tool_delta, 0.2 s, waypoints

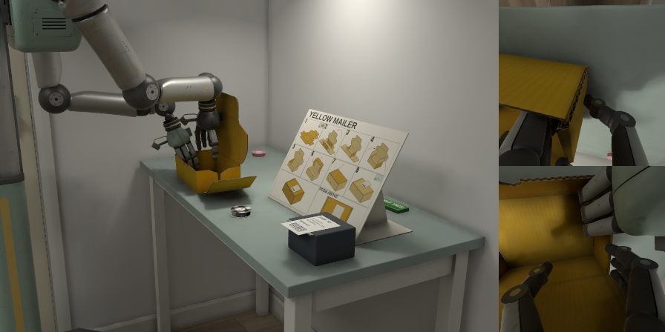R -140 426 1772, 1 98 19, -39 -17 91, 92, tips 0 -56 145, 23 44 149, 0 53 147, -23 54 147. L -215 498 1798, 34 94 -4, -37 18 91, 3, tips 0 10 143, 23 -11 145, 0 -11 146, -23 -12 145. Base. Camera 526, 0 27 96, 100 0 0

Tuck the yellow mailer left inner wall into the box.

R502499494503499499499t500500500i500489499m500501501r500500500 L501503498500500499497t500479488i500510496m500515494r500516493 B500500500
